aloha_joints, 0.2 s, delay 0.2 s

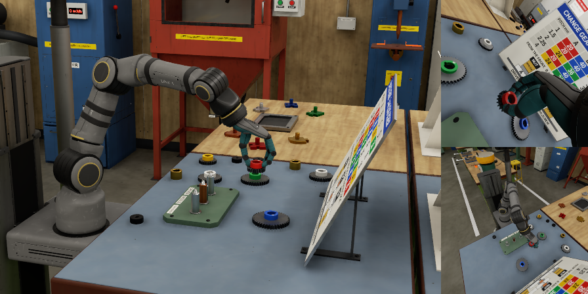R joints 122 -20 100 90 46 58 -46, 534 -5 100, 1 0 -100, 97 26 1, 24, tips 13 22 104, 20 59 105, 5 58 105. Torso joints 357. Base. Camera 818 -1370 558, -25 92 -29, 96 27 1
[2.127, -0.356, 1.744, 1.563, 0.800, 1.013, -0.795, 0.29, 0.013, 0.022, 0.104, 0.020, 0.059, 0.105, 0.005, 0.058, 0.105, 0.357, 0.000, 0.000, 0.000]

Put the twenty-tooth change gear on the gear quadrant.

[1.515, -0.265, 1.127, 1.768, 0.757, 1.068, -0.961, 0.11, 0.014, 0.038, 0.099, 0.019, 0.050, 0.103, 0.005, 0.050, 0.103, 0.357, 0.000, 0.000, 0.000]
